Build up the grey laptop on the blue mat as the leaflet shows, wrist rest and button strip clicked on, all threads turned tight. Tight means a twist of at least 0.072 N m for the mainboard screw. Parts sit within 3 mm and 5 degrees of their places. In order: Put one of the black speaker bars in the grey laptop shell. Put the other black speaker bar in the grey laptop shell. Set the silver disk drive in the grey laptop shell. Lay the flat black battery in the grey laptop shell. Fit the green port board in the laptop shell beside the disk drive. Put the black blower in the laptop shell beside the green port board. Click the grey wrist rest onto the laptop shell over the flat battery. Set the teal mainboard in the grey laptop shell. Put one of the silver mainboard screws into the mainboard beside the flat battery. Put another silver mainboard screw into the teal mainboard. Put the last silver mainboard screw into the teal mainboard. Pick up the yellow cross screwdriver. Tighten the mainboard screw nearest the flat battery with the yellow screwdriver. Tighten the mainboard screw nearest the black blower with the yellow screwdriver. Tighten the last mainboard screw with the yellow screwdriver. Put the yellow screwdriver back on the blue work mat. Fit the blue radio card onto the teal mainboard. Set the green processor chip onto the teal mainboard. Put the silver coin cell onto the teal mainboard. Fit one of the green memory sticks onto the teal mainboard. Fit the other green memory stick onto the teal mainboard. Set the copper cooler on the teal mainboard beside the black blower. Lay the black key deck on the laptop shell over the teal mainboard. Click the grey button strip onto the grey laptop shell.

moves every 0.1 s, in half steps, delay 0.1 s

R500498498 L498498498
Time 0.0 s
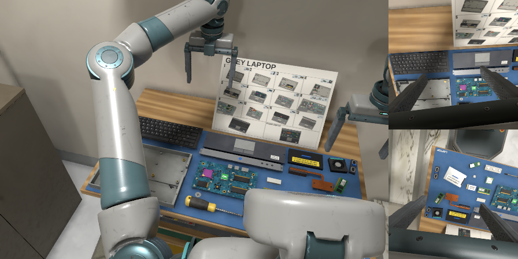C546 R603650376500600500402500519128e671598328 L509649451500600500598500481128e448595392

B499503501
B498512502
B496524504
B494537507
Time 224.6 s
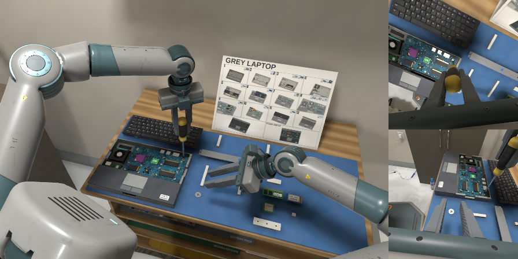C546 R506689381424561521528501596032e617645307 L486674419500600500592500539028e409592385

L499512498502442499500
L499512498502476499500
hold
L498502497500498500500
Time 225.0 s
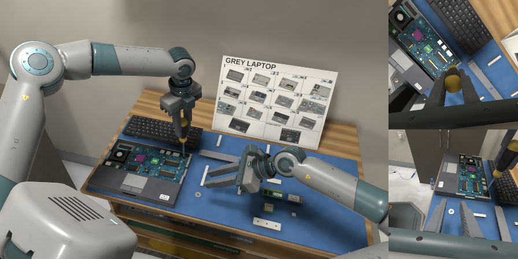C546 R506689381424561521528501596032e617645307 L486676419500600500573500569028e411589383

hold
hold
L496502498500546500500
L495502496500590500500
L493502497500628500500e484542526
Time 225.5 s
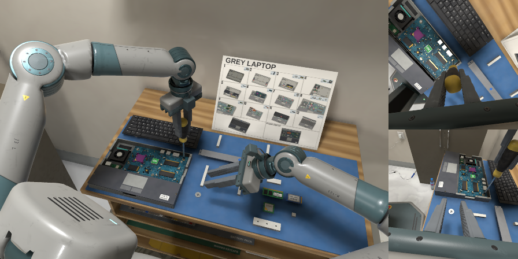C546 R506689381424561521528501596032e617645307 L486676419500600500575500567028e411589383

L492502498499642498500
L492502498497648499500e485544525
L492502498500648500500
L494502499500650500500
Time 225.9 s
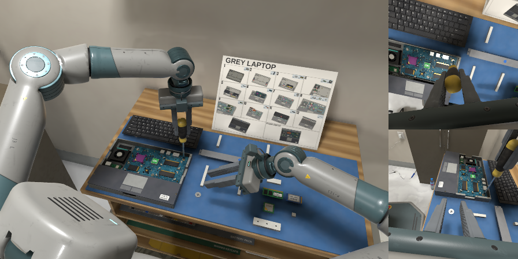C546 R506689381424561521528501596032e617645307 L485676419500600500600500502028e407595387

L494502499500650500500e492544520
L494502502500650500500
L494502502498648501500e496540515
L494502502500648500500
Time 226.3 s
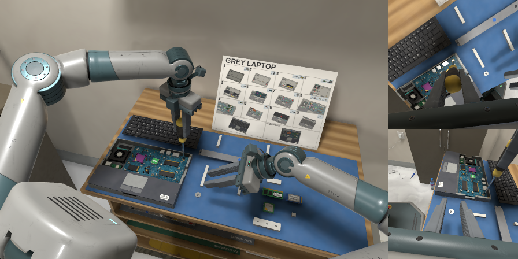C546 R506689381424561521528501596032e617645307 L485676419500600500571500429028e405600389

L496502501500648500500e500538514
L497502502500650500500
L497502502500650500500e505532511
L498502501500650500500
